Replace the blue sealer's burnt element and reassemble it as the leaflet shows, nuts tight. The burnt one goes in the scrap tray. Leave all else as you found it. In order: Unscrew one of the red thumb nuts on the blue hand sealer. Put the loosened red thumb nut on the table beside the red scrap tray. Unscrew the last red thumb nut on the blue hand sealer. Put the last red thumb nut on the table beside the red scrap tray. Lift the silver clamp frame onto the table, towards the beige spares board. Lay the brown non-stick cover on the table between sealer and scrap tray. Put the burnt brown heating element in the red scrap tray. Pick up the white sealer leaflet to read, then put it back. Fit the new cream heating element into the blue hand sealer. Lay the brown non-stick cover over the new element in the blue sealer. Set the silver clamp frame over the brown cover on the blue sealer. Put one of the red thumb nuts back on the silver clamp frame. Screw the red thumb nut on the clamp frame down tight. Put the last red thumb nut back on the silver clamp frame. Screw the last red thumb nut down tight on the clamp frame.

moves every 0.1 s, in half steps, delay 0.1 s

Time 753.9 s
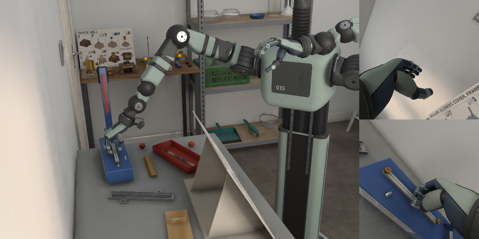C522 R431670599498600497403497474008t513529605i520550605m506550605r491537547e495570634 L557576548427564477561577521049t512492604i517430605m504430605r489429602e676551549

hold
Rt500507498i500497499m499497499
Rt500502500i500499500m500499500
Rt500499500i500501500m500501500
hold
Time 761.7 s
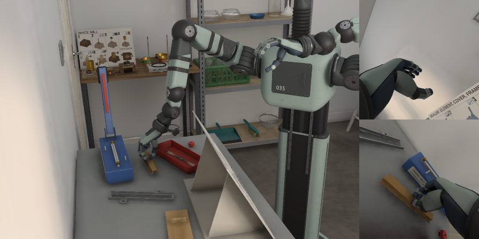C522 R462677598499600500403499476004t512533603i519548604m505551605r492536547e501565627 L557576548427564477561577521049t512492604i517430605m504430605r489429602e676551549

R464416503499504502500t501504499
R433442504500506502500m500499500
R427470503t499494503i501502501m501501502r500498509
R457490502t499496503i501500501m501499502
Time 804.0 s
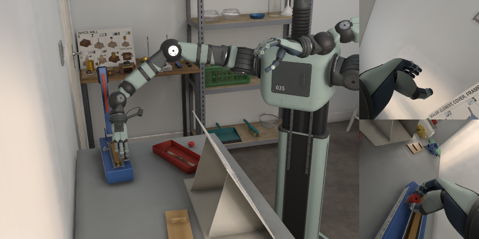C522 R442667588500600500506500400019t512522604i520554606m505554604r492534554e489583642 L557576548427564477561577521049t512492604i517430605m504430605r489429602e676551549

R502496500502600500500t504519494i498492497m500495498r500500498
R502496500502596501500t504521493i498491497m499494497r500500498
R502496500500592502500t504521493i498489496m499493497r500500498
R502496500500586502500r500500498
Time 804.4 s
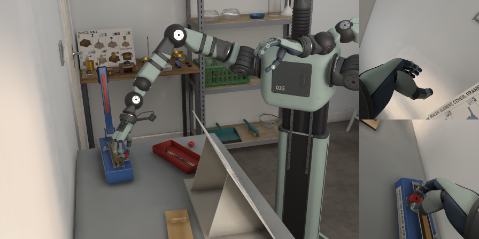C522 R442667588501600500441501419018t512523604i520554605m505554604r492534551e494570641 L557576548427564477561577521049t512492604i517430605m504430605r489429602e676551549

R502494500500582502500r500500498
R502496500500582502500
R500496500500584500500
R500496500500592500500t504521493r500501499
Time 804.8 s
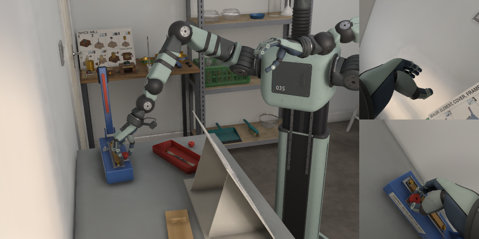C522 R442667588500600500405500468018t512523604i520554605m504553604r492534549e498567631 L557576548427564477561577521049t512492604i517430605m504430605r489429602e676551549

R500496500502598501500
R502496501502592501500
R500496502500584502500r499501499
R500496502500572502500
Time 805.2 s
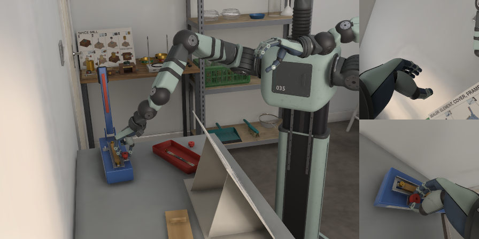C522 R442667588500600500406500533018t512523604i520554605m504553604r492535548e502573616 L558576548427564477560577521049t512492604i517430605m504430605r489429602e676551549

R501496504500560502500
R500496502500536500500
R500496502500514500500
hold
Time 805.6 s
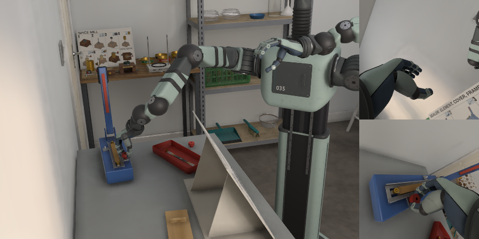C522 R443667588500600500428500569018t512523604i520554605m504553604r491536547e505583607 L558576547427564477561577521049t512492604i517430605m504430605r489429602e676551549

hold
R500496502500498500500t504516495i499492498m500495498
R500496502500494500500t501506499i500497500m500498500
R500496502500482500500t500499500i500501500m500501500
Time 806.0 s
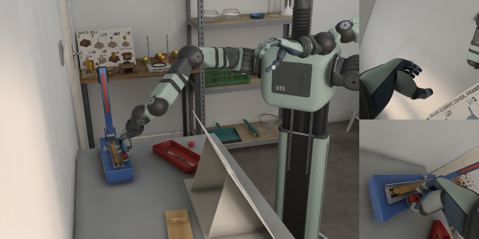C522 R443667588500600500428500569018t512523604i520554605m504553604r491536547e505584607 L558576548427564477560577521049t512492604i517430605m504430605r489429602e676551549

R500498502500468498500
R500498502500450498500
R502498501500434498500t500500499i500501500m500501500
R502498501498418499500t499498500i500503500m500503500
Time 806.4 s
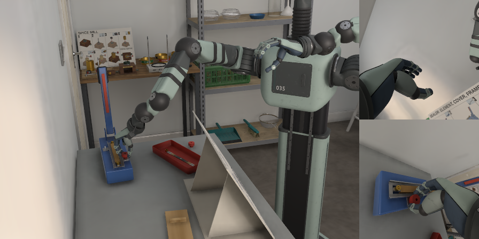C522 R442667588500600501411500546022t512520604i520555605m504555604r491536547e504578611 L558576548427564477561577521049t512492604i517430605m504430605r489429602e676551549

R502498501498408499500t499496500i500505500m500506500r500499502
R502498501498408499500t500497500i500505500r501498505
R502498501498410500500m501503501r501498505
R502500500498416500500t501500500r500499505
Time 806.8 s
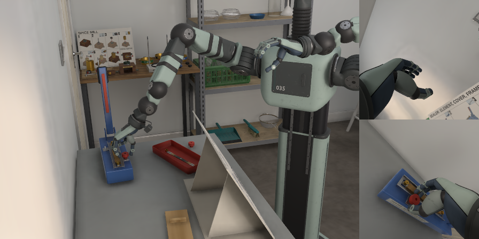C522 R442667588500600500401500483031t512517604i520560605m504560604r492534550e500568626 L558576548427564477560577521049t512492604i517430605m504430605r489429602e676551549

R502500500500420500500r500500504
R502498500500420498500
R502498501498418499500
R502498501498412500500m500501500
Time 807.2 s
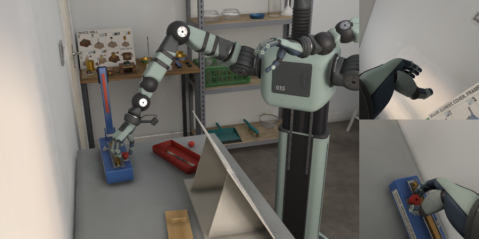C522 R442667588500600500428500431031t513517604i520561605m505561605r492534555e496567638 L557576548427564477561577521049t512492604i517430605m504430605r489429602e676551549

R502498501498404500500
R502498500500402500500
R502498500500404500500
R504498499498414500500
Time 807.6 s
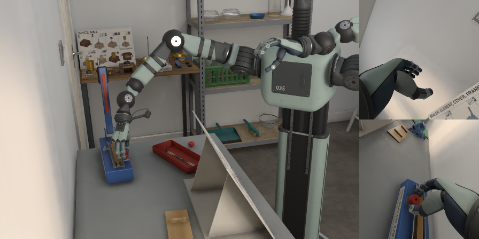C522 R442667587500600501489501401032t513517604i520561605m505562605r492534555e491576642 L557576548427564477561577521049t512492604i517430605m504430605r489429602e676551549

R503498503498428500500
R503498505500456500500
R503498505500484500500
R506496501
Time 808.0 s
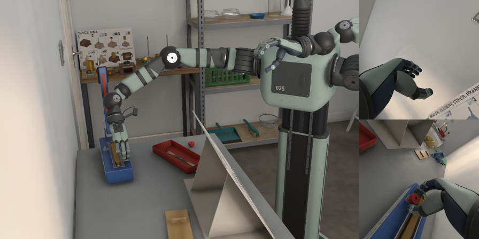C522 R442667588500600500531500405032t513517604i520561605m505562605r492534555e487591642 L557576548427564477561577521049t512492604i517430605m504430605r489429602e676551549

hold
Rt500501500i500499500m500498500
Rt500505500i500495500m500495500
R504498499500502500500m500495500
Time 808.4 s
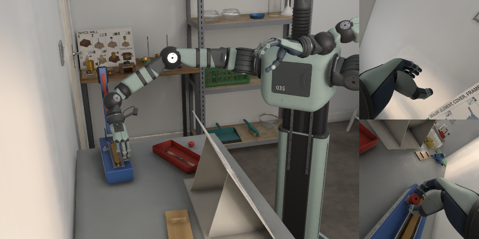C522 R442667588500600500531500405030t513518604i520560605m505561605r492534555e487592642 L557576548427564477561577521049t512492604i517430605m504430605r489429602e676551549

R504496501500504500500t500504500i500495500m500495500
R504496501500508500500t500499500i499500500m500499500
R504496499500518500500t501505499i499498499m500498499
R504498499500534500500t501514496i499494498m500495497r500500498
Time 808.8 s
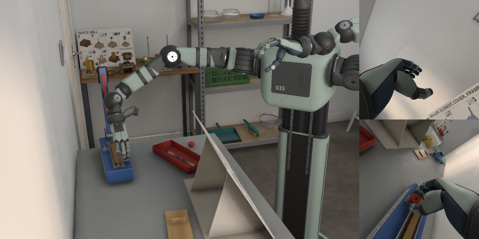C522 R442667588500600500527500404023t512520604i520556605m505556605r492534555e487590642 L557576548427564477561577521049t512492604i517430605m504430605r489429602e676551549

R504496499500558500500t502522493i499490497m500491496e514434507
R504496499500578500500r500500497
R504496499500592500500t504521493i499491497m499492497
R504496499502600501500r500500498
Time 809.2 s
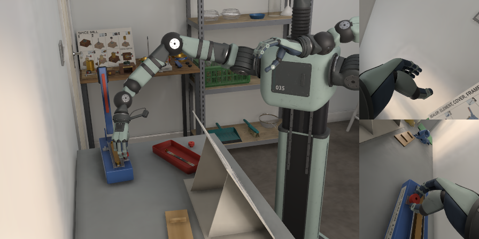C522 R442667588500600500482500402018t511523604i520554604m506554604r492534553e490578643 L557576548427564477561577521049t512492604i517430605m504430605r489429602e676551549

R504496499502598501500r500500498
R504496499500592502500r500500498
R504496499500586500500
R503496497500582500500t505520493i498490497r500500498
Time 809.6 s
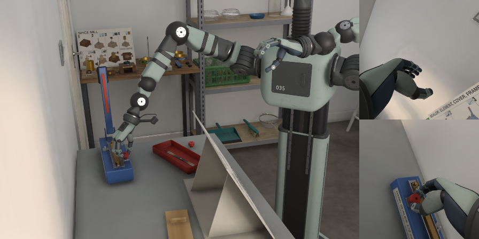C522 R442667588500600500423500436018t511523604i520554604m504553604r492534550e495568640 L557576548427564477561577521049t512492604i517430605m504430605r489429602e676551549

R501496498500582502500
R501496498500586502500
R501496498500592502500t505520493r500501499
R501496498500598502500
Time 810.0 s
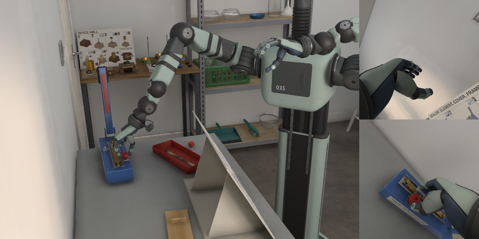C522 R442667588500600500400500491018t511523604i519554605m504553604r492534548e499567628 L558576548427564477561577521049t512492604i517430605m504430605r489429602e676551549

R502496500500594502500
R502496500500584502500
R502496500500572502500m500493498r500501499
R502496500500560502500
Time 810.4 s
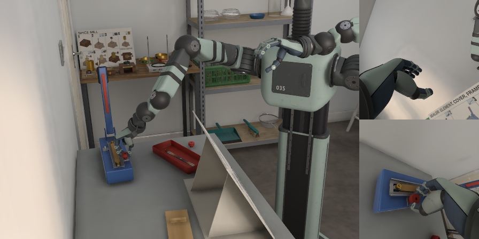C522 R443667588500600500415500552018t512523604i519554605m504553604r492535548e503576613 L558576548427564477561577521049t512492604i517430605m504430605r489429602e676551549

R502496500500538500500
hold
hold
hold
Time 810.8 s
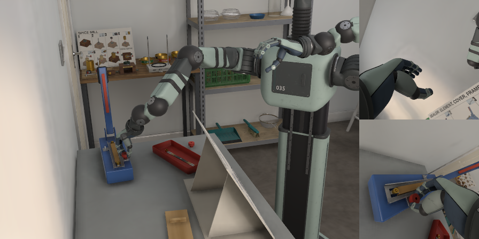C522 R443667588500600501428500570018t512523604i519555605m504553604r492536547e505584607 L558576548427564477561577521049t512492604i517430605m504430605r489429602e676551549

R500496502498498500500t503510498i500494499m500496499
R500498502498494500500t499500500i500499500m500500501
R500498500500482500500t500499500i500501500m500501500
R502498500500468500500
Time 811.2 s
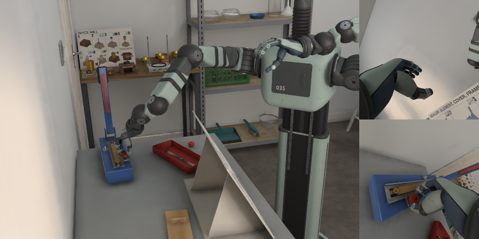C522 R443667588500600500426500567021t511521604i520555605m504554605r492536547e505583607 L558576548427564477560577521049t512492604i517430605m504430605r489429602e676551549

R502498501500450500500t500500499i500501499m500501499
R502498501500434498500i500501500
R502498501498420499500t500496500i500504500m500504500
R502498501498410499500m500505500
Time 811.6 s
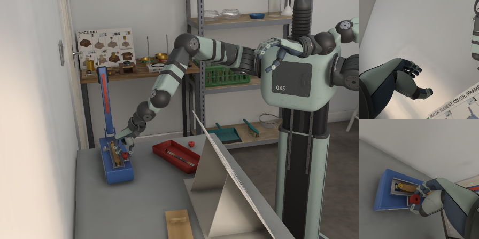C522 R442667588500600501405500533023t511520603i520557605m504556605r492536547e503575614 L558576548427564477560577521049t512492604i517430605m504430605r489429602e676551549

R502498501498408499500i500502500
R500498500498410500500t501499500i500501500r500499504
R500498500498416500500i500501500m501501500r500498505
R502500501500422500500t501500501r500498506
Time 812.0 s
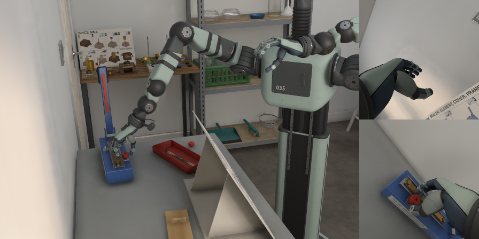C522 R442667587500600500405500468030t512517604i520560605m504560605r492535549e499567630 L558576548427564477560577521049t512492604i517430605m504430605r489429602e676551549

R502500501500422500500m501501501r500499504
R502498500500418500500i500501501r500500503
R502498500500410498500
R504498501498404499500
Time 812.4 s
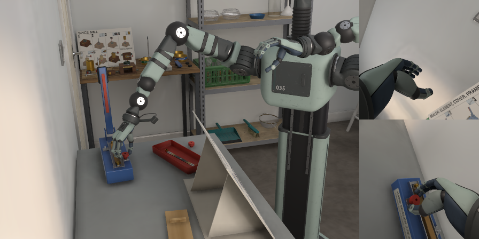C522 R442667587500600501439500421032t512517605i520561605m505561606r492534554e495568640 L557576548427564477561577521049t512492604i517430605m504430605r489429602e676551549

R502498501498402500500r500500501
R502498501498404500500
R504498499498414500500
R504498501500428500500
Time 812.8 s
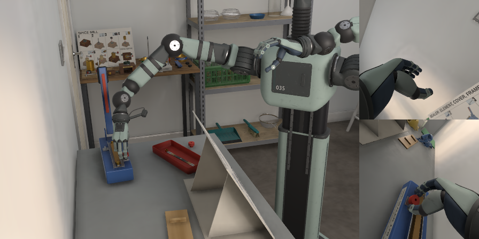C522 R442667587500600500505500400032t512517605i520561606m505561606r492534555e490580642 L557576548427564477561577521049t512492604i517430605m504430605r489429602e676551549

R505498503500456500500
R503498505500484500500
R505496503
hold
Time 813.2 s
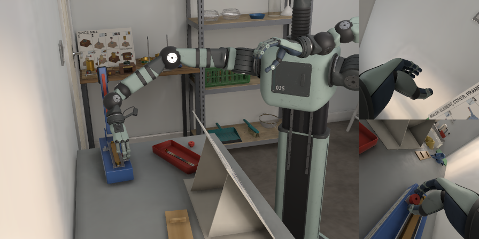C522 R442667588500600500531500405032t513517605i520561606m505561606r492534556e487591642 L557576548427564477561577521049t512492604i517430605m504430605r489429602e676551549

hold
hold
R504498499
R504498499
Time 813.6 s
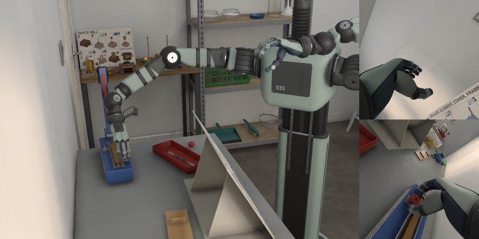C522 R442667588500600500531500405032t513517605i520561606m505561606r492534556e487591642 L557576548427564477561577521049t512492604i517430605m504430605r489429602e676551549

R504496499
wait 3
Rt500505500i500495500m500496500
R502498501500502500500t500506500i500493500m500494500
R504498501500504500500t500503500i500493500m500494500
